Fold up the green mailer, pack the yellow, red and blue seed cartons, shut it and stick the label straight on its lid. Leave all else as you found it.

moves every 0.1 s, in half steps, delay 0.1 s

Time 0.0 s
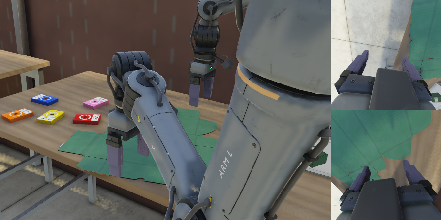C523 R533602513500600500549500587094e600504506 L486604413500600500549500587094e521578335

hold
R500496500 L500496500
R500488500e500488500 L500488500e500488500
R500476500e500474500 L500474500e500472500
R500464500e500462500 L499464502e500460500
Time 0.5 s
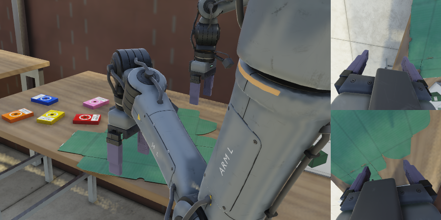C523 R533600513500600500549500587094e600503506 L486602412500600500549500587094e521577335

R500454500e500456500 L500456500e499458502
R500448500e502456501 L500448500e499458504
R500450500e502458501 L500450500e499458504
R500456500e500458500 L500456500e500458500
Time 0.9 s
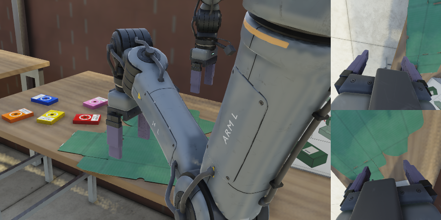C523 R533590513500600500549500587094e600494506 L486591413500600500549500587094e521568335

R500460500e500458500 L500460500e500458500
R500460500e500458500 L500460500e500458500
R500460500e500458500 L500460500e500458500
R500460500e500458500 L500458500e500458500
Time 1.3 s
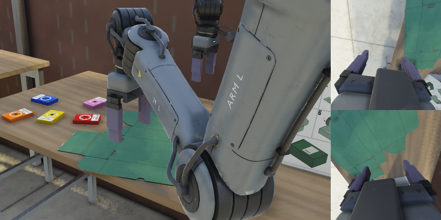C523 R533580513500600500549500587094e600484506 L486582413500600500549500587094e521559335

R500460500e500460500 L500460500e500458500
R500458500e500458500 L500458500e500458500
R500458500e500458500 L500458500e500458500
R500458500e500458500 L500458500e500458500
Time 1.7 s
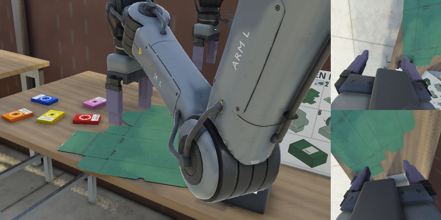C523 R533571513500600500549500587094e600475506 L486573413500600500549500587094e521550335

R500460500e500458500 L500460500e500458500
R500462500e498458499 L500462500e501458498
R500470500e496462501 L500470500e501460496
R500482500e498474499 L500482500e501472496
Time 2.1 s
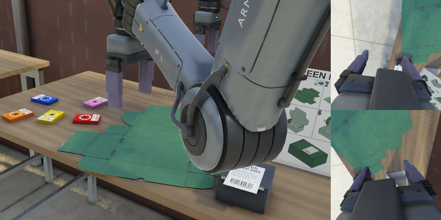C523 R533562513500600500549500587094e600466506 L486564413500600500549500587094e521540335

hold
hold
hold
hold
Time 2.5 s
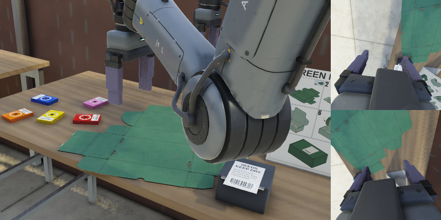C523 R533561513500600500549500587094e600463506 L486563413500600500549500587094e521537335

hold
B501500499
B504500493
B508501482
B514502471
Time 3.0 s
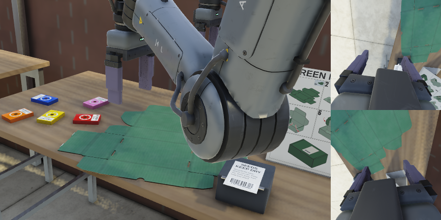C523 R534561514500600500550500587094e600463506 L485563413500600500550500587094e520537335

B520502461
B525502452
B529502443
B532502436
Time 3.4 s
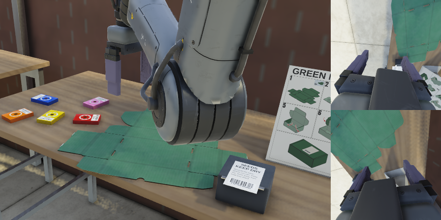C523 R544561521500600500559500580094e609463505 L484563426500600500559500581094e510537345

B534502430
B537502426
B538502424
B539502422
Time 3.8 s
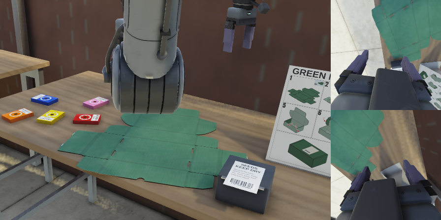C523 R564561530500600500575500566094e624463501 L486563450500600500575500566094e494537365

B538502423
B537502426
B535502429
B533502435
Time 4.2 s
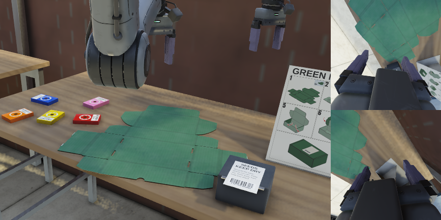C523 R591561535500600500590500544094e644463490 L495563478500600500590500544094e480537397

B529502442
B525502449
B521502458
B516502468
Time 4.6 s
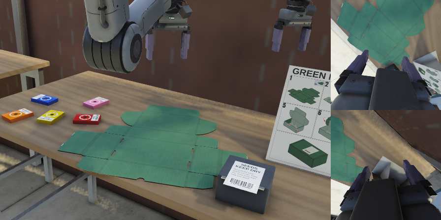C523 R610561535500600500596500528094e653463482 L505562495500600500596500528094e476537416

B510501479
B504500490
hold
hold
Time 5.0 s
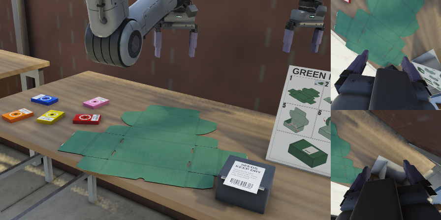C523 R615561534500600500597500523094e655463480 L509562500500600500597500523094e476537421

hold
hold
hold
L497502501
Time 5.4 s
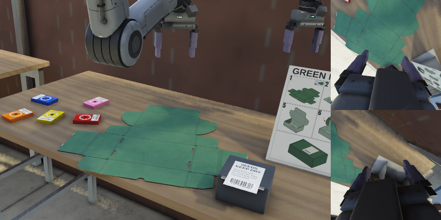C523 R615561534500600500597500523094e655463480 L509562500500600500597500523094e476537421

L490508505503502503500
L479518512507502509500e482502496
L465530515511504512500e473504493
L455540520514508514500e462504489
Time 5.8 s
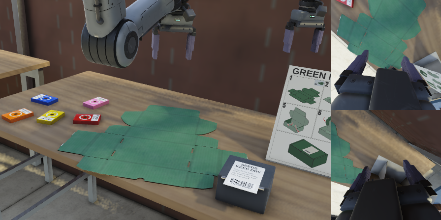C523 R615561534500600500597500523094e655463480 L506565502496600504597503522094e474537421

L446548521518512515500e454504486
L443554518519514513500e447504483
L441562511515516512500e439502481
L438566502514520509500e433498481
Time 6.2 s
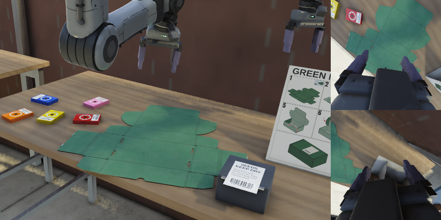C523 R615561534500600500597500523094e655463480 L494577506486598517598512514094e464538418

L438568489509524503500e431494478
L440570471503524499500e432490476
L442570454495522496500e432486476
L441566439489522494500e436484477
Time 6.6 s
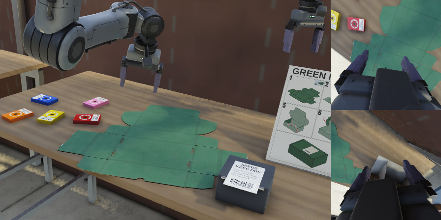C523 R615561534500600500597500523094e655463480 L481592502487596524599514497094e449537413

L439556428484518490500e442484479
L439548421480514491500e449484482
L445538421477510492500e457482485
L451528428479508493500e463484489
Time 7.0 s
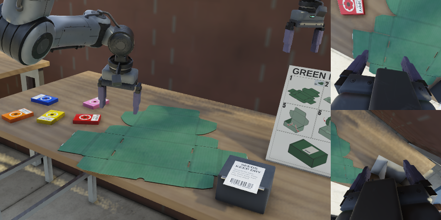C523 R615561534500600500597500523094e655463480 L467604485496599513598506483094e435533408

L458518439480506495500e471486492
L470510453484502497500e482490496
L483504475e490494499
L494502492496500499500
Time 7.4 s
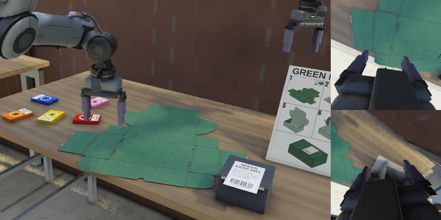C523 R615561534500600500597500523094e655463480 L459607473500600501598500480094e428529406

hold
L501500503
hold
hold
R497502501
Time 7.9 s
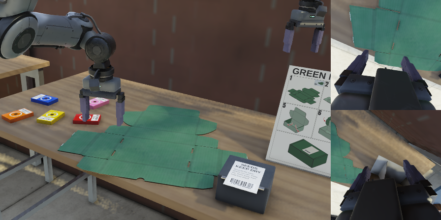C523 R615561534500600500597500523094e655463480 L459607473500600500598500480094e428529406

R490506505503498499500
R480512510503496497500
R468520512504494495500e480520521
R456526516506494494500e474528525
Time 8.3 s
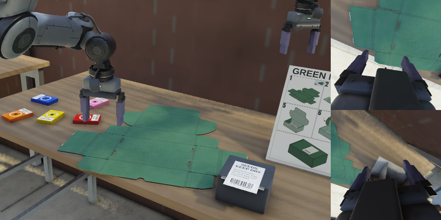C523 R612563535502600501597498525094e654463482 L459607473500600500598500480094e428529406

R442534515508494494500e467538529
R426538516510492497500e460546530
R412546509510492497500e454556528
R397552502511492500500e446566526
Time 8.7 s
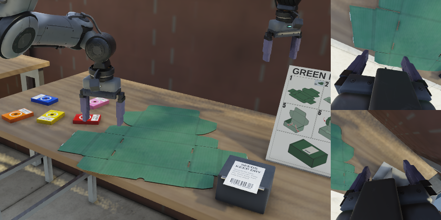C523 R598571538505600508595493530094e646472488 L459607473500600500598500480094e428529406

R384558491510494501500e440576519
R376560480511498504500e435584511
R370560467511500506500e433592498
R367558455507504509500e429596486
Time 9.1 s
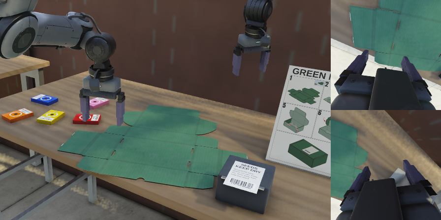C523 R572584535503599516594492532094e633488492 L459607473500600500598500480094e428529406

R367554443505508510500e427598472
R371550431503512510500e425598459
R379546421500518511500e428596445
R392540415499522510500e430588433
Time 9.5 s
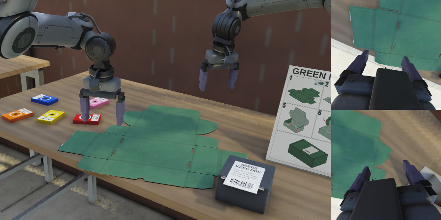C523 R543595522497598518597498525094e617510486 L459607473500600500598500480094e428529406

R406534412495524509500e433580426
R419528412494524506500e435568420
R433524413490524503500e440558417
R445520415489526502500e444548417
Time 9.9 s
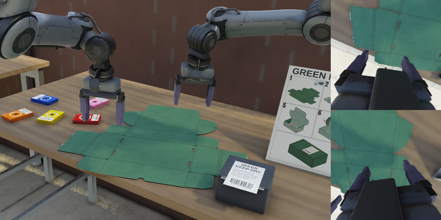C523 R523602503495599515600504507094e601527470 L459607473500600500598500480094e428529406

R458516421487524500500e451538421
R468514429488522498500e457528430
R476512436489520496500e464520439
R483508447491516497500e471514450
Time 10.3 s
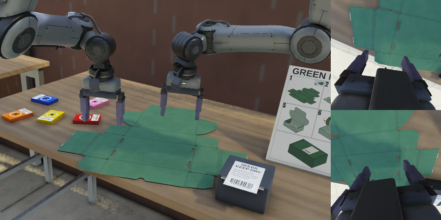C523 R515606486498600506599503488094e590536453 L459607473500600500598500480094e428529406

R489504458492512497500
R493504472494508498500
R495502483496504499500
hold
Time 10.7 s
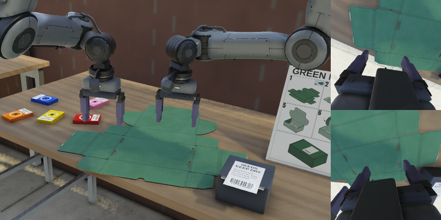C523 R512607477500600500598500480094e585538444 L459607473500600500598500480094e428529406

hold
R500504500 L500504500500500500460
R496522499 L498522495500500500460
R494542498 L494542492500500500460
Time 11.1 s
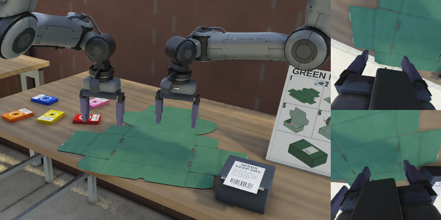C523 R512608477500600500598500480094e585538444 L459608473500600500598500480094e428529406

R495554496 L495554490
R495556496499498502500 L494554492502498501500
R497554497 L496552494502498501460
R497548497 L495548496502500501460
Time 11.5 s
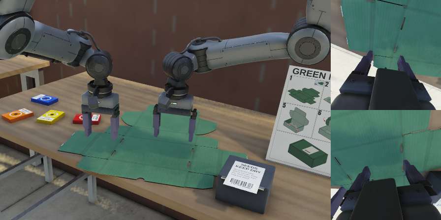C523 R511620476500600500598500481094e587536452 L458620471500600500598500481064e427529404

R498540499 L498542499500500500460
R500534500502498501500 L498534499500498500460
R500528500 L502528501502498501472
R500524500 L501524498
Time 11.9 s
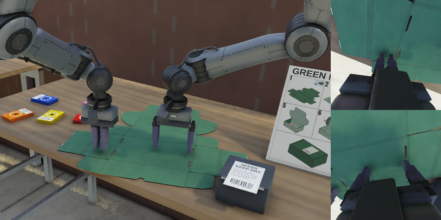C523 R511629476500600500598500482094e586535455 L457628471500600500598500481006e428529405

R498520499 L501520498
R499516502 L500516500
R500510506500496500500 L501510498500496500500
R500510517500488500500 L503510497500488500500
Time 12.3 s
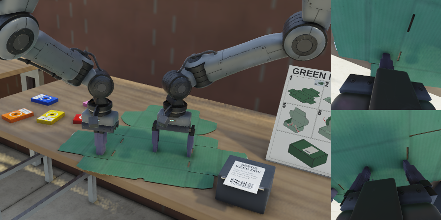C523 R511632476500600500598500482094e584535456 L458632470499600500598501482000e428530405

R501510532500480500500e487490531 L507510492500480500500
R503510546500474500500e484484541 L511510487500474500500
R505510551502472501500 L516510484499472497500
R505510546502472501500 L521510484499472497500
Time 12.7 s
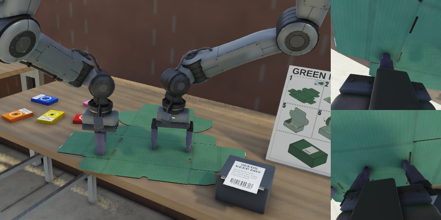C523 R510632482500600500600500498093e582533461 L458632470499600501600501497000e430531403

R508510537500478500500 L520510486500478500500
R507510528502484501500 L519510488500484500500
R505510515 L515510488499492497500
hold
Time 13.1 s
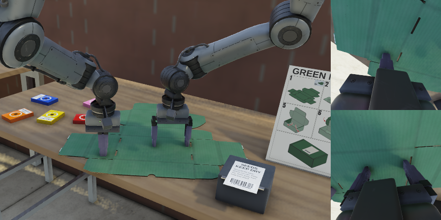C523 R509632489500600500599500512094e579530466 L460632469499600501599501512000e432532400

hold
hold
R505510510500494500500 L512510489498494499500
R502510518500488500500 L515510488499488497500
R500510523502486501500 L515510486499484497500
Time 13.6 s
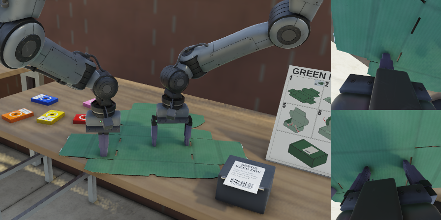C523 R509632489500600500599500514094e578530467 L460632468499600500599501514000e433532400

R501510522502486501500 L515510486501486498500
R502510513 L513510488500492500500
R502510505500496500500 L510508491
L510492491
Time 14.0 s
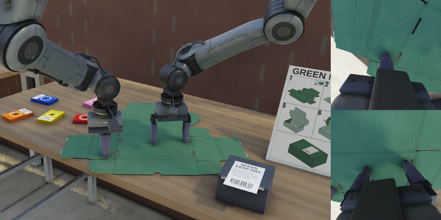C523 R508632493500600500597500523094e575528470 L462632468499600501597501523000e434533398

L505474498499500497500
L482472540499504497500e500500530
L463482580500508500500
L458488600500510500500
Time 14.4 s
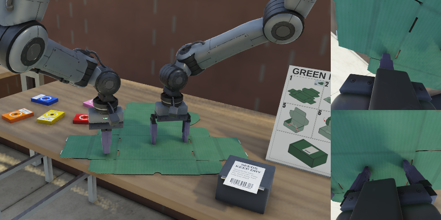C523 R508632493500600500597500524094e575528470 L461628470500600500598500522000e435533399

L459492594500512500500
L457490597500512500500
L456492595500510500500
L459504592500510500500
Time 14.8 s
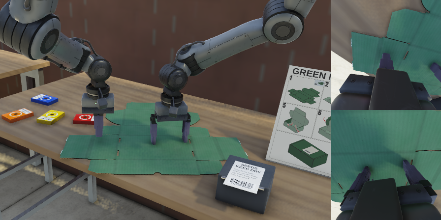C523 R508632493500600500597500524094e575528470 L452626491500600500599500514000e436531418

L464516578500510500500
L479512548
hold
R504510499
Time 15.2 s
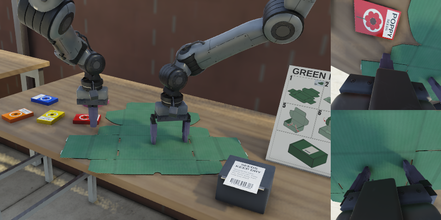C523 R508632493500600500597500524094e575528470 L445627508500600500600500507000e438526436

hold
L500502500
R507516498 L501516498
R508522496 L503526499
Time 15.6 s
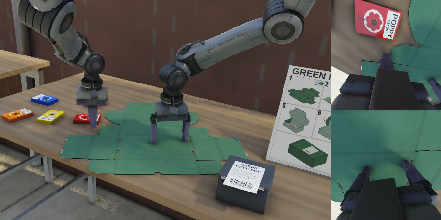C523 R508632493500600500597500524094e575528470 L444628507500600500600500507000e438526436

R508524496 L505522498
L506514500
L509506499
L515500501
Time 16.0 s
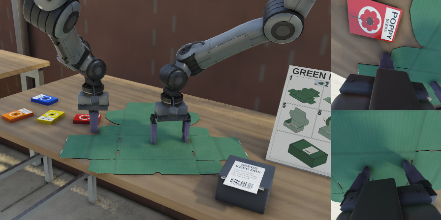C523 R508632494500600500597500524094e575528470 L445632507500600500600500507000e440525438

L513494498
L511486500500502500500
L513480498
L515478499
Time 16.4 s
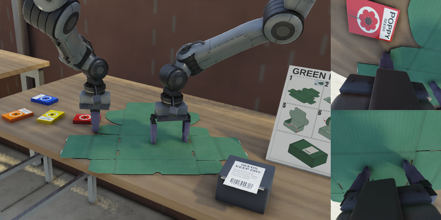C523 R508632494500600500597500524094e575528470 L446631507499600500600501507000e440526437

L519474500
L523470500
L530468500
L538468501
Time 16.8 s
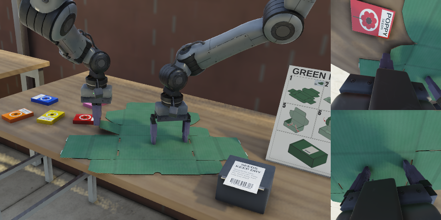C523 R508632494500600500597500524094e575528470 L448624507498600500600502507000e439527434

L548470502
L559474502e515506499
L569484503
L575496503
